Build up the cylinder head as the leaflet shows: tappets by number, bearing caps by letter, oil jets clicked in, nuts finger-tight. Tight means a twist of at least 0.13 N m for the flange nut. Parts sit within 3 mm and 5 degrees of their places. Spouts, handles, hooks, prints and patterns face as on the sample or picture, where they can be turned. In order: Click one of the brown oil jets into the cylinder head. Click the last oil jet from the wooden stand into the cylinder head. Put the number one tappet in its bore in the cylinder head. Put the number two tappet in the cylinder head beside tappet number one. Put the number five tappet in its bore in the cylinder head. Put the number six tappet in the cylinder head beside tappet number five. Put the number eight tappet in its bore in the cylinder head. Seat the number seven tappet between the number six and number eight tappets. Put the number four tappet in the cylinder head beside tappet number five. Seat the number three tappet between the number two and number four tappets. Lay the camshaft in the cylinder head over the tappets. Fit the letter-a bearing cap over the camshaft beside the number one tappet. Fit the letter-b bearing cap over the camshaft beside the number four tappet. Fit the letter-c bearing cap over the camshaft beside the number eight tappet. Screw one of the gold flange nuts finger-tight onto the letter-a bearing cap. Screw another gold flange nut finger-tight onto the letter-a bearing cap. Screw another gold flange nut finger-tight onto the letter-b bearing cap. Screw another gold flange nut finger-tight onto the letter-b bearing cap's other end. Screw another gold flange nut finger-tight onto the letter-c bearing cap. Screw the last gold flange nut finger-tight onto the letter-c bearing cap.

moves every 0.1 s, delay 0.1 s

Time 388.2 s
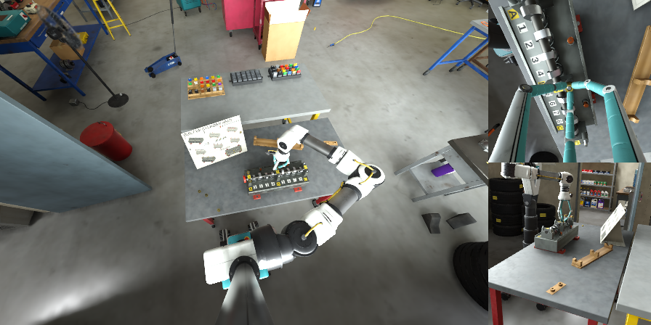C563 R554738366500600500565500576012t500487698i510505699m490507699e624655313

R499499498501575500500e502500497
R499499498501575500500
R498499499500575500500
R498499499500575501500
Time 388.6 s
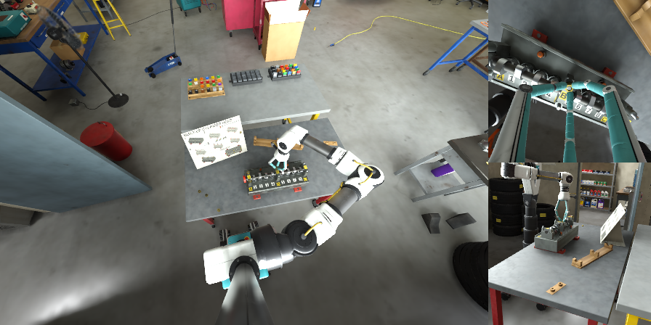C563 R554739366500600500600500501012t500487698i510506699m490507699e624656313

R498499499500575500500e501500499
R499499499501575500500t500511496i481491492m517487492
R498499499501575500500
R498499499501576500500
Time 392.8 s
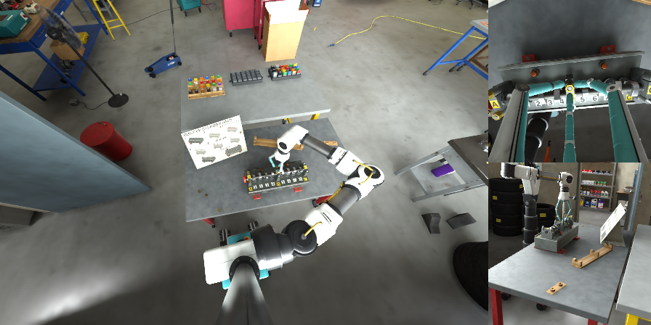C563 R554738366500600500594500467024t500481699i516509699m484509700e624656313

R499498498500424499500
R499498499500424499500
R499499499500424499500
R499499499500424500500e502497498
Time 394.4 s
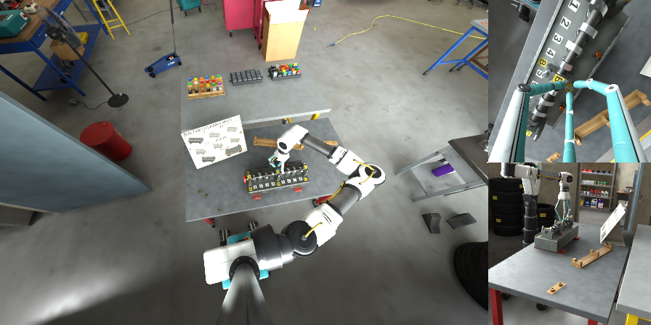C563 R554737366500600500480500598018t500484699i513508699m487507700e624655313

R500499498500502500500t500505500i496498500m505497500
R499499498500504500500t500499500i496498500m500500499
R499499498500511500500t500504498i495497498m506496497
R499499499500519500500t500509496i488493495m513492494
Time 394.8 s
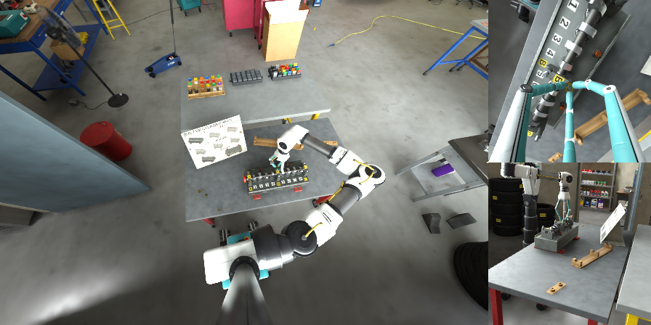C563 R554737366500600500483500599015t500485700i511507700m488507700e625655313

R499499499500538500500t500511496i487492494m515491494
R499498499500555500500i487493495
R499498498500567500500e502498498
R499498499501573500500i487494495m513490495
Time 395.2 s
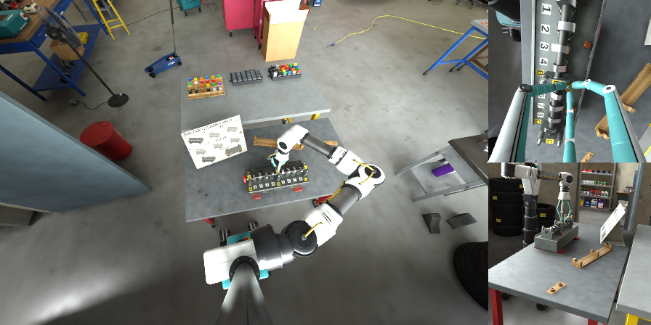C563 R554737366500600500527500596012t500487699i511506699m490507699e624655313

R499499499501575500500
R499499498501575500500
R499499499500575500500
R499499499500575500500
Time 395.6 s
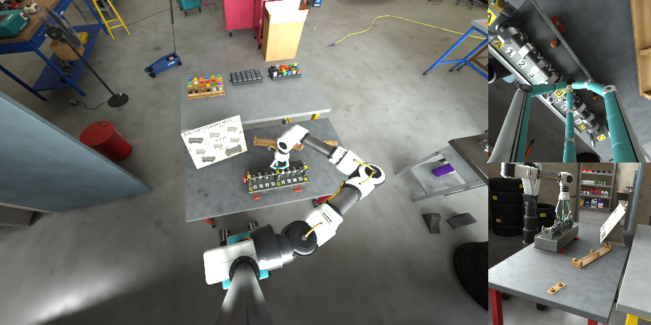C563 R554737366501600500590499544012t500487698i510506699m490507700e624655313

R498499499500575500500e502499498
R498499499501575500500
R498499499501575500500i486494494m513489494
R498499499501575500500i485494494m514488494
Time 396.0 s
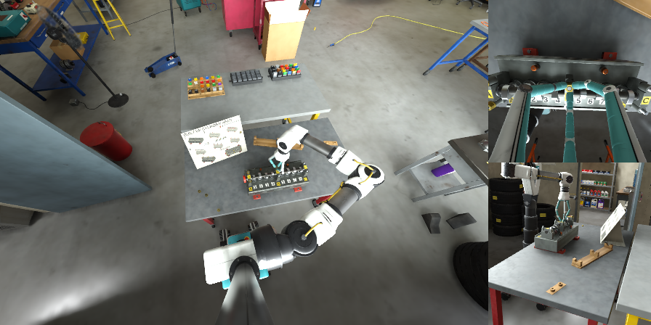C563 R554738366501600500592499461012t500487698i510506699m490507700e624655313

R499499499501575500500t500511497i483492493m516487493
R499499499500575500500t500512496i481491492m518486492e502499498
R499499499500575500500t500513496i481490491m519486491
R498499499500576500500
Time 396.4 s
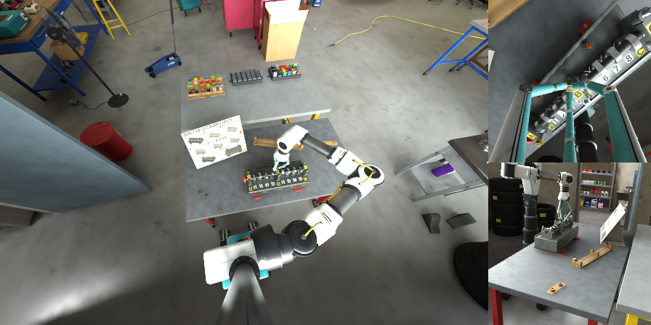C563 R554738366500600500531500405012t500487698i510506699m490506700e624656313

R498499499501576500500
R499499499501575500500
R499499499501575500500
R499499500500575500500e502498498
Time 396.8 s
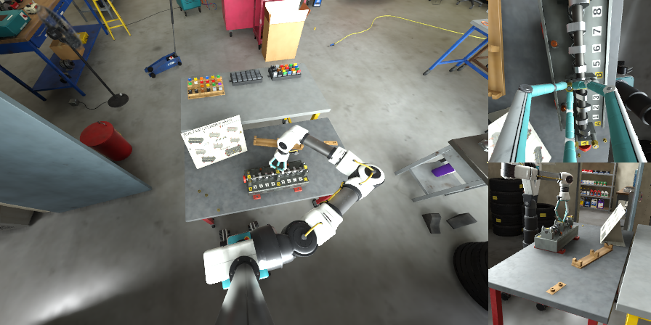C563 R554738366500600500449500414012t500487699i510506699m490506699e624655313

R499499500500575500500
R499499500500575500500
R499499499500575500500
R499499499500572500500
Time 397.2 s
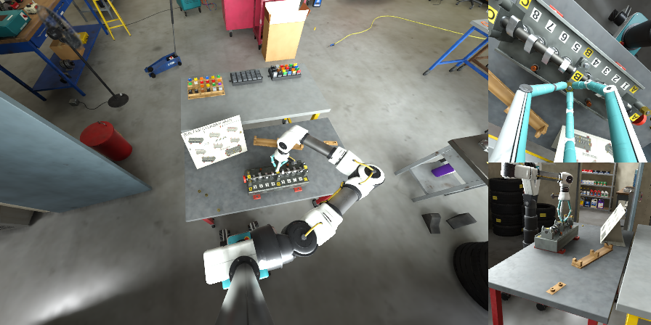C563 R554738366500600500402500482012t500487699i510506699m490506699e624655313

R499499499500552500500i480492492m517486492
R499499499500529500500t500511496i483494493m515488493
Rt500508498i486495495m512489495
hold
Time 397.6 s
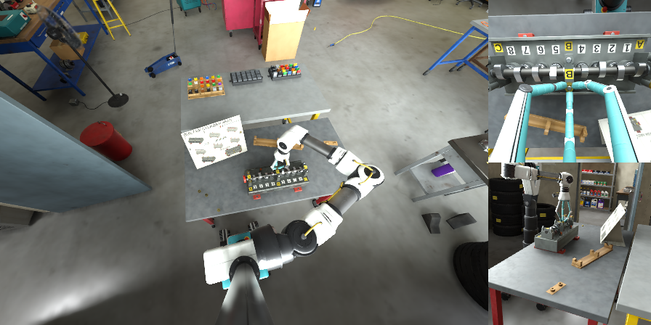C563 R554738366500600500407500537012t500487699i510506699m490506699e624656313

Rm512490495
Rt500509497
R500499499t500505499i493497498m507495498
R500499499500498500500t500501500i500500501m501500500
R500499499500496500500t500499500i501500500m499500500
R499499499500493500500t500498500i501501500m498500500
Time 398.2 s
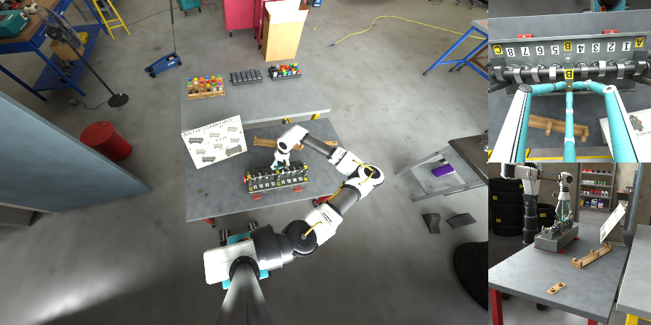C563 R554738366500600500407500537014t500486699i511507699m489506700e625656313

R499499499500479500500t500497500i501501499m498500500
R499499499500457500500t500497500i502501500m498501500
R499499499500438500500m498502500e501496499
R499499498500427500500i502501500
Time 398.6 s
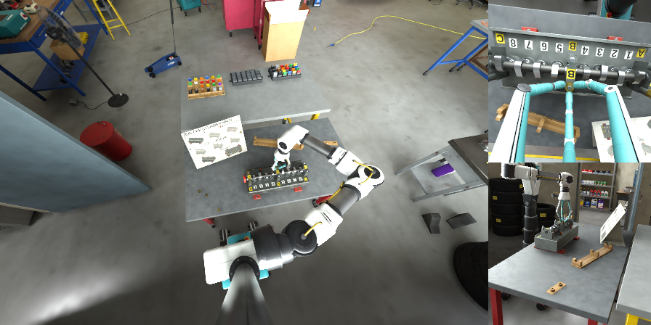C563 R554738366500600500401500517019t500483699i513508699m486507700e625656313

R499499498500423500500
R499499498500422499500
R499499498500422500500m498501500
R499498499500422500500i501500500
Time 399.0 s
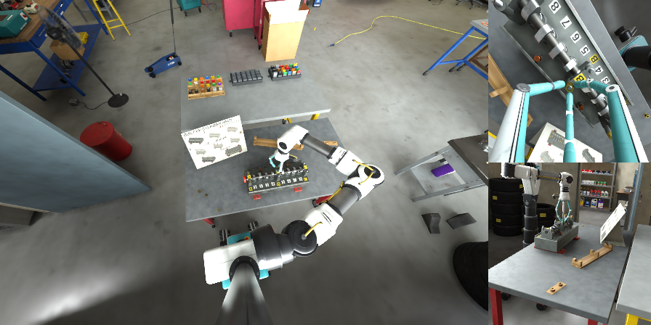C563 R554738366500600500422500438022t500482699i515509699m485508700e624656313

R499498499500422500500
R499498499501421500500i501500500m500500499e501499498
R499499499500421500500
R499499499500421500500
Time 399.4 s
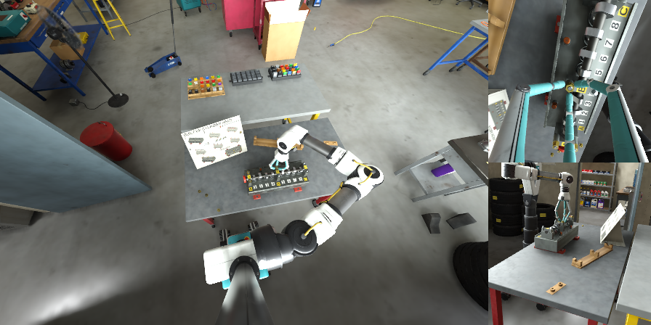C563 R554738366500600500499500400024t500482699i515509699m484509700e624656313

R499498499500422500500t500499500
R499498498500422500500e503497497
R499498498500435500500
R499499498500458500500
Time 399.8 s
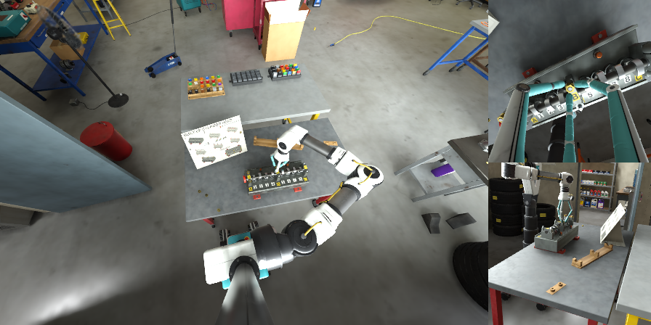C563 R554739366500600500578500437024t500481699i516509699m484509699e624656313

hold
R500499499
hold
hold
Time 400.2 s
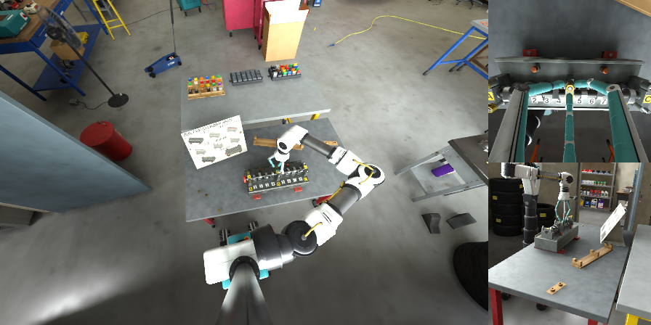C563 R554738366500600500595500469024t500481699i516509699m484509699e624655313

R499498499500502500500t500502500i498499500m502499500
R499498499500503500500t500505500i496498500m504498500
R499499499500503500500
R499499499500503500500t500505500i496498500m504498500
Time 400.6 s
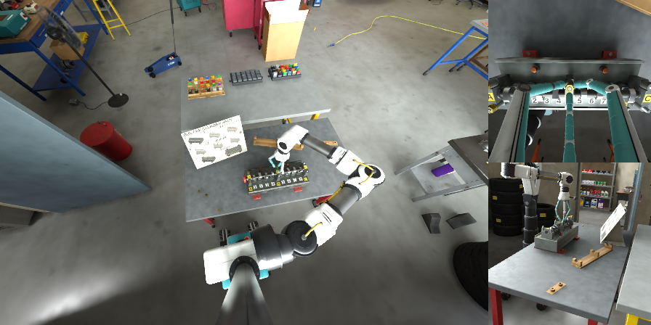C563 R554738366500600500594500467018t500484699i513508699m486507699e624655313

R499499499500503500500t500505500i496498500m504498500
R499499499500505500500t500501500i500499500m500501500
R499499499500510500500t500506498i492495497m508495497
R499499499500518500500t500512495i484490493m516490493
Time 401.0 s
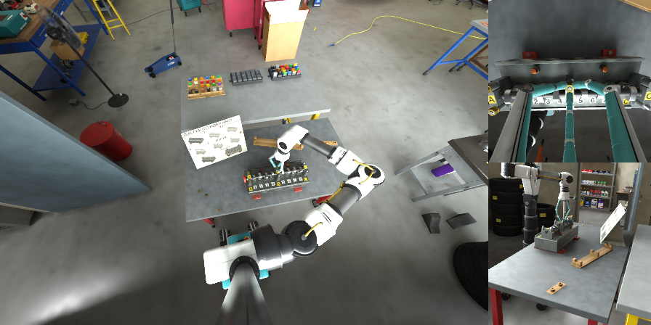C563 R554738366500600500593500463015t500487700i512507700m487508700e624655313

R499499499501530500500t500517493i477487490m523486490
R499499499501541500500i478488490
R500499498501548500500i478489490m521486490
R500499498500550500500
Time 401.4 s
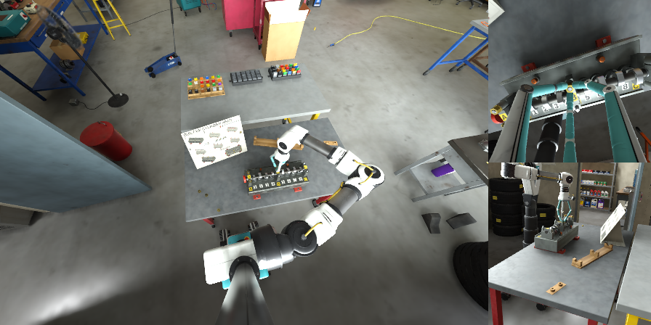C563 R554738366500600500575500433011t500489698i511506699m489507699e625656313

R500499499500548500500
R499499499500545500500e501497499
R499499499500539500500
R499499499500534500500
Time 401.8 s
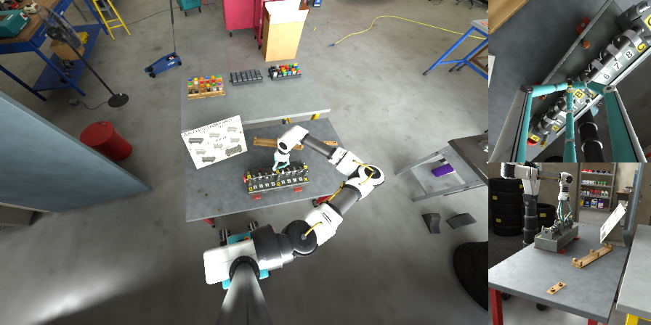C563 R555738366500600500530500405011t500489698i511506699m489507699e625656312

R499499499500529500500
R499499499500526500500
R499499499500526500500t500510497i483495494m513488494
R499499499500526500500t500511496i482495493
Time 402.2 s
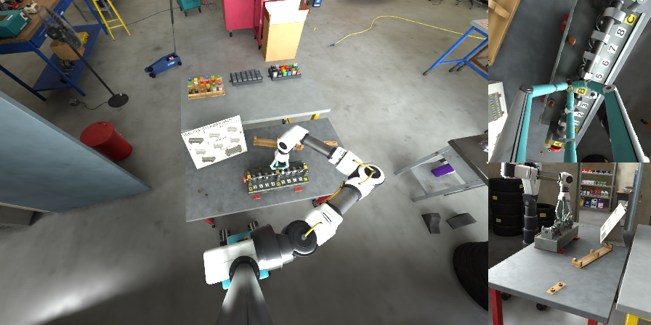C563 R554739366500600500497500400011t500489698i511505699m490508699e625655313

R499499498500527500500t500513496i479494492m515485493
R499499498500527500500t500514494i476493490m517483491
R499499498500525500500t500515494i474493489
R499499498500521500500m517482491
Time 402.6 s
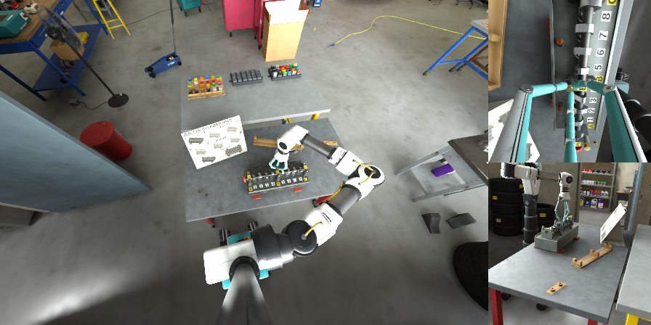C563 R554739366500600500467500406012t500488698i512504699m491508699e625656313

R499499499500517500500i474495490m516482491
R499499499500513500500
R500499498500510499500i473497490m515480491
R499498498500508499500
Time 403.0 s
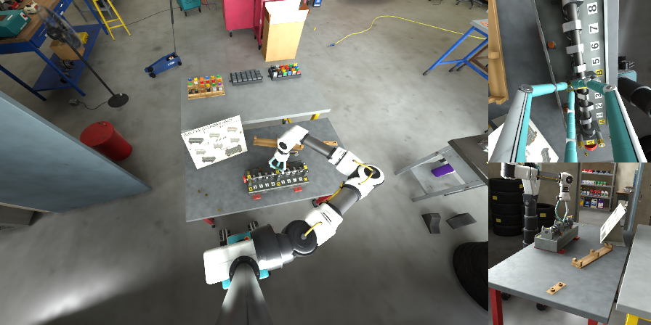C563 R554739366500600500450500414012t500488698i512503699m492509698e625656313

R499498498500506500500i472498490m514478491
R499499498500505500500
hold
Ri471499490m513477491
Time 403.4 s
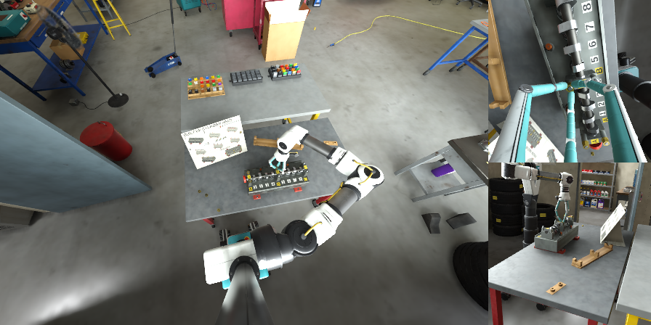C563 R554739366500600500444500417012t500488698i512504699m491509699e624656313

hold
hold
R499499499501502500500t501516495i471500490m513476491
R499499499501503500500
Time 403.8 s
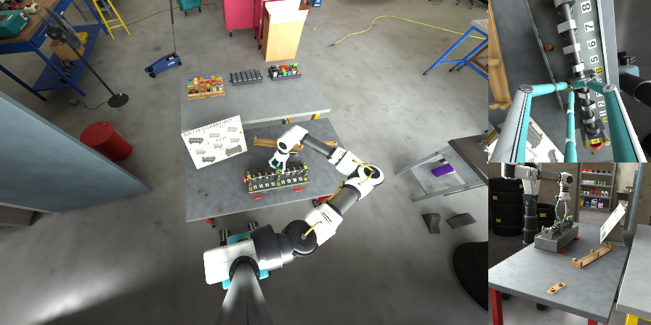C563 R554739366500600500444500417012t500488698i512504699m491508699e624656313

Rt501516494i470501489m512475490
R499499499500503500500
hold
R499499499500503500500
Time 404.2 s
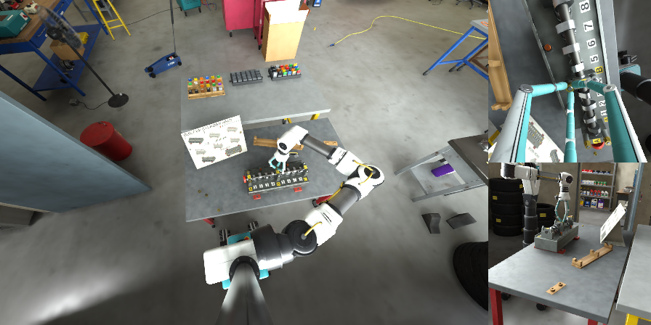C563 R554739366500600500442500419012t500488698i512504699m490508699e624656313

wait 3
Rt501512496i481495493m513487494
R499498499t500504499i492500498m503494498
R499495499t500499500i500501500m499500500
R499490498i500502500m498500500
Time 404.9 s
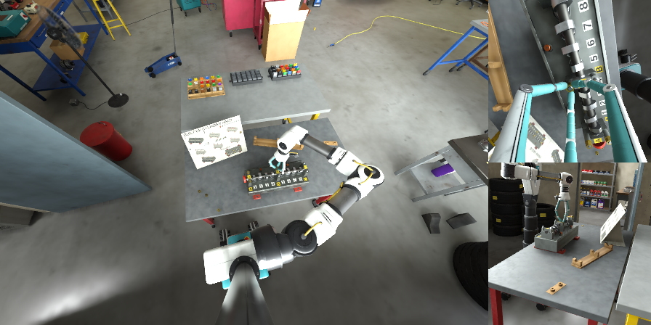C563 R554739366500600500440500420013t500488699i513504699m491509699e624656313

R498479497500500500500t500498500i501502500m498500500
R495470496500499500500t500498500i501501500m498500500
R486464491500497500500t500495500i505503500m495502500
R476464485500495500500t500495500i504504500m494501500e495488508
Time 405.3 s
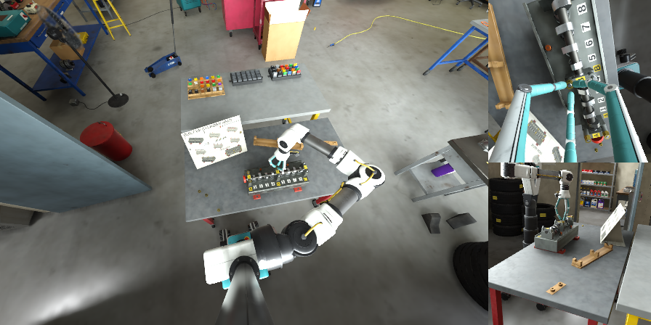C563 R554733366500600500440500420017t500485699i514506699m488509699e625655312

R461470476500492500500
R450479468500489500500t500498501m497500501
R440488462500487500500t500499501
R434494459500486500500i500501500
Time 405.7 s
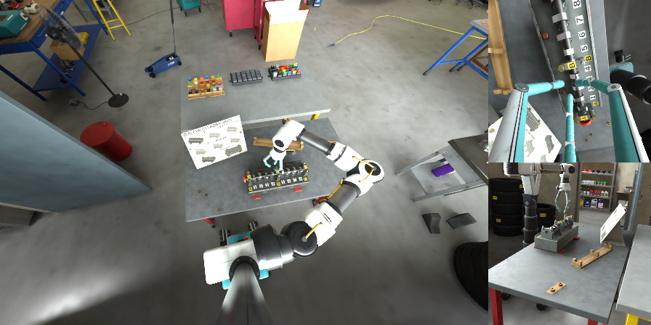C563 R543723359500600501447500415027t500480699i518509699m483510699e621652317

R431498457499485500500
R431500456499485500500
R432504456499485500500e450498540
R433508457500485500500
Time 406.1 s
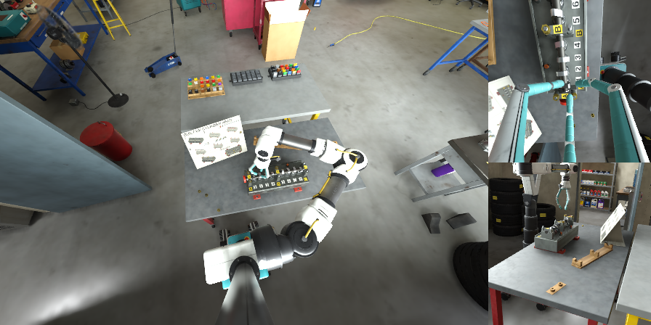C563 R522722346500600500462501408029t500480700i518510699m482511700e608651330

R436517459500485500500
R438526461500486500500
R442536463500487501500
R444543464499488501500
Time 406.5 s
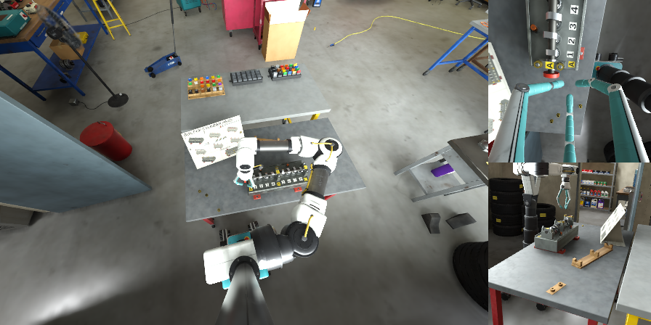C563 R501727333501600501478501402029t500480700i518510699m482511700e587652344

R446548465500488501500
R447550466500488501500
R447551466500488501500e435531507
R447550466500488501500
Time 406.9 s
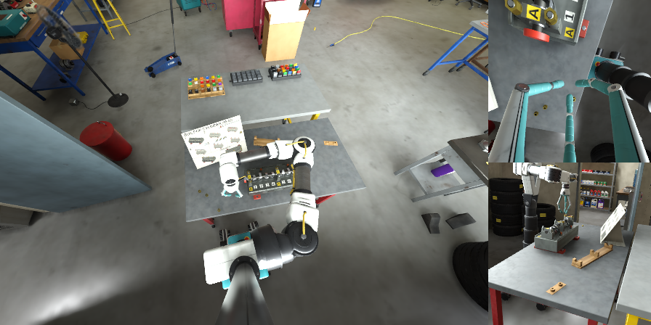C563 R483743322501600500492500400029t500480700i518510699m482511700e565662350

R450550467500489501500
R454548470500490500500
R462543475500492501500
R471535481500493501500
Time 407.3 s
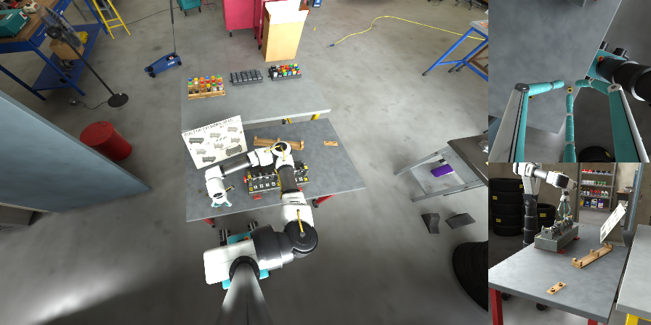C563 R467760311501600500505500400029t500480700i518510699m482511700e544673351

R482526488
R490517493
hold
hold
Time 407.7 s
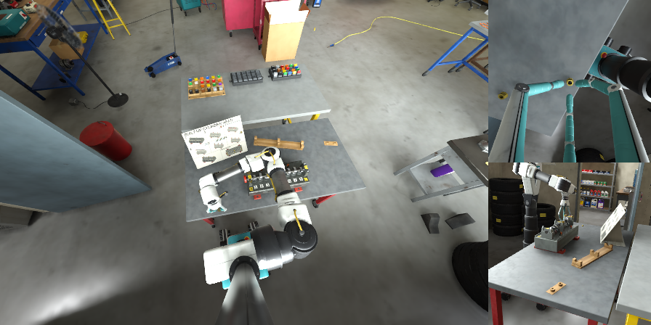C563 R460770307500600500511500401029t500480700i518510699m482511700e536680348

hold
hold
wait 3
R500505498501499500500
R500512498501498500500
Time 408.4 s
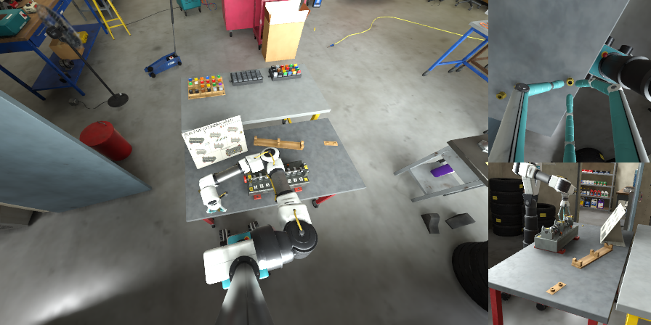C563 R459771306500600500511500401029t500480700i518510699m482511700e536680348

R500521497
R500526497500498499500
R500523498
R500517499
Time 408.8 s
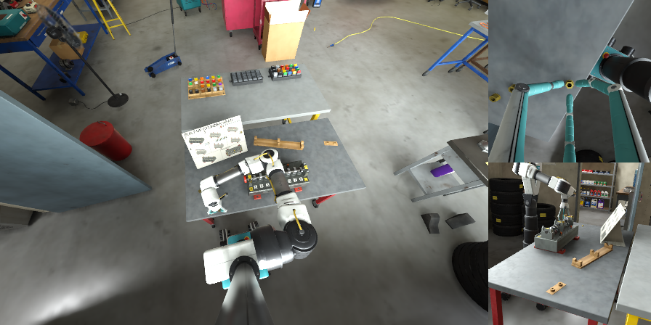C563 R460776306500600500513500401029t500480700i518510699m482511700e535683347

R499508499
hold
hold
R499500499
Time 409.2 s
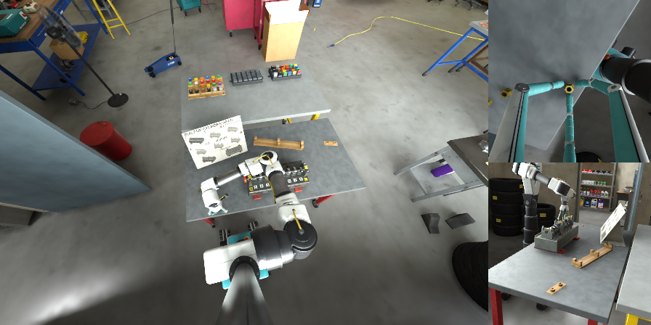C563 R460781306501600500513500401028t500480700i518510699m482510700e535686346

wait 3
Rm499500500
R500501499
hold
hold
Rt500505500i496498500m504497500
hold
R500500499500499500500t500505500i496498500
Rt500505500i496498500m504498500
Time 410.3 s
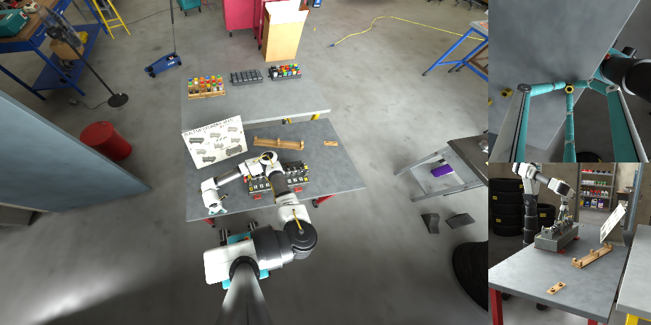C563 R460781306500600500514500401021t500484700i515509699m485508699e535686346

Rt500505500i496498500m504498500
Rt500505500i496498500m504498500
R501495499500499500500t500501500i499499500m501499500
R504489500500496500500t500506497i493495497m507496497
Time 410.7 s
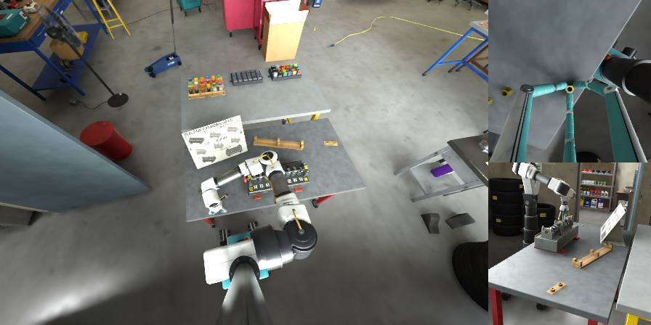C563 R460781306500600500514500401015t500487700i512507700m488507700e535685346

R511479504500489500500t500511495i487492494m514492494
R521470509500479500500t500514494i483490492m518490492e522470511
R534461516500467500500m517490493
R545456520500456500500t500512496
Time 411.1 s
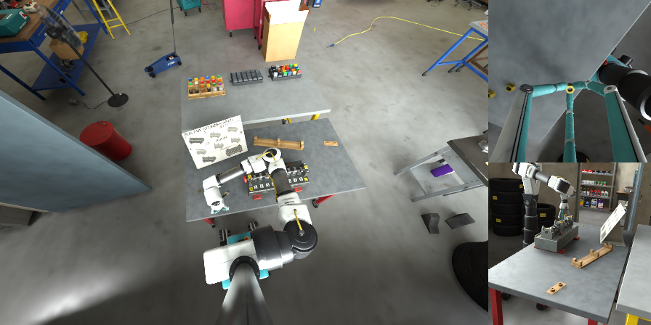C563 R464774308500600500529500404012t500489698i511507699m489507699e539681348

R553453524500448499500
R558452525500443499500
R559452526500441499500
R560452526500440499500
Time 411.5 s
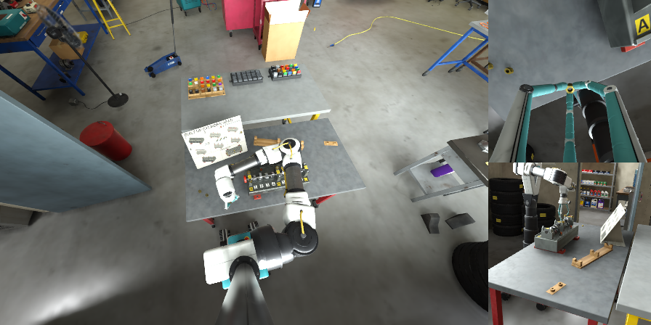C563 R482759316500600501577501436012t500489698i511507699m489507699e556665352

R560453526500440499500
R560454526500440499500
R560459526500440499500e579470465
R560465526500439499500e574475460
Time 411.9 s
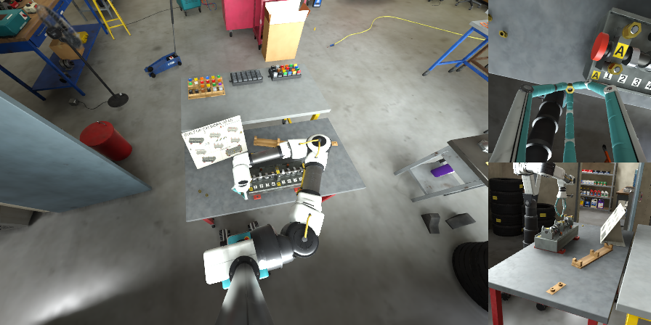C563 R501744325499600501600501499012t500489698i511507699m489507699e582651346

R560473526500439499500e571485455
R559479527500439499500e567494452
R560486526500440499500e560501450
R559488527500440499500
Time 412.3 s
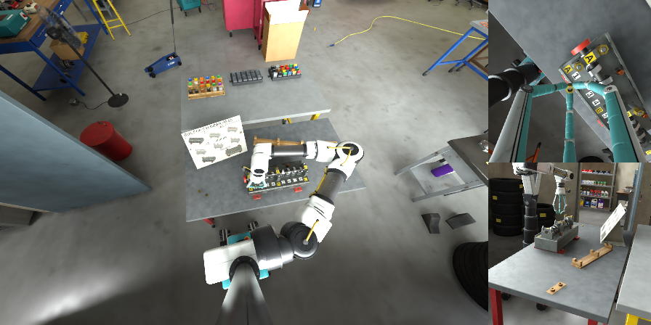C563 R521735335499600500578500562012t500489698i511507699m489507699e605644333

R560489527500439499500
R559491526500440499500
R557492525500442499500
R553494523501446499500
